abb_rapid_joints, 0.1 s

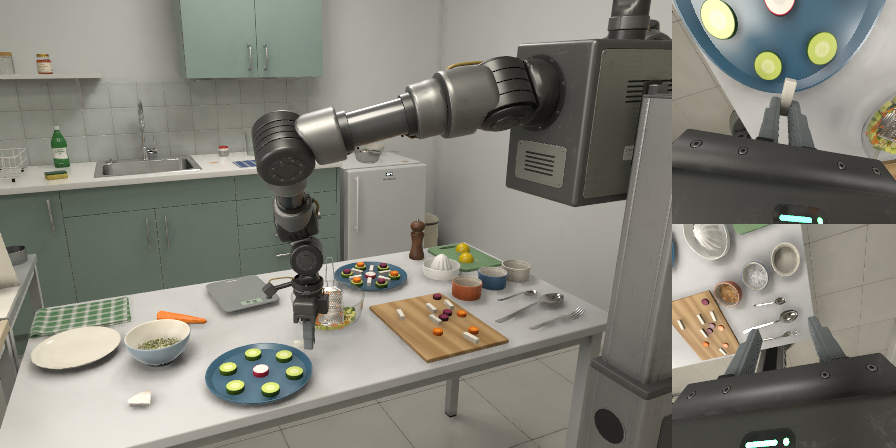R joints 111 35 -117 110 -71 11 -14, 500 -259 372, 0 0 -100, -3 -100 0, 60. L joints 58 72 -109 97 -41 -14 -9, 324 525 76, 0 0 -100, 87 -49 0, 12. Torso joints 895. Base. Camera -655 866 665, 88 -37 -29, -39 -92 -1
T_ROB_R: MoveAbsJ [111.3,34.6,-116.8,110.5,-70.6,11.3,-14.5], vmax, fine, tool0;
T_ROB_R: g_MoveTo 60.3;
T_ROB_L: MoveAbsJ [58.5,71.7,-109.1,96.7,-41.4,-14.3,-9.2], vmax, fine, tool0;
T_ROB_L: g_MoveTo 11.9;
Set_torso [895.1];
Set_base [0.0,0.0,0.0];

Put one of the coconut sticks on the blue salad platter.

T_ROB_R: MoveAbsJ [111.2,34.5,-116.9,110.4,-70.5,11.3,-14.5], vmax, fine, tool0;
T_ROB_L: MoveAbsJ [57.7,72.2,-108.0,89.2,-41.0,-8.9,-5.6], vmax, fine, tool0;
T_ROB_L: g_MoveTo 9.5;
